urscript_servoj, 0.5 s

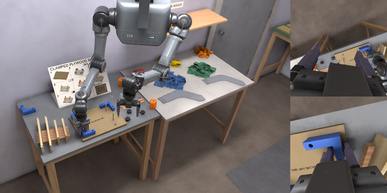R joints -1 4 14 80 -21 -80 -27, 405 -342 41, 0 0 -100, 54 -84 0, 31. L joints 35 -18 -28 77 6 -115 27, 532 -54 353, 0 0 -100, 0 -100 0, 94. Torso joints 687. Base. Camera 1651 -55 1420, -76 6 -64, 0 100 8
servoj([-0.0164, 0.0636, 0.2530, 1.4025, -0.3588, -1.3920, -0.4735]) # right
rq_move(170) # right
servoj([0.6075, -0.3124, -0.4884, 1.3406, 0.1064, -2.0095, 0.4756]) # left
rq_move(0) # left
set_torso([0.687])
set_base([0.000, 0.000, 0.0000])

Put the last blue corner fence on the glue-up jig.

servoj([-0.0333, 0.0078, 0.3341, 1.5681, -0.4115, -1.5369, -0.4977]) # right
set_base([0.000, 0.000, 0.0001])
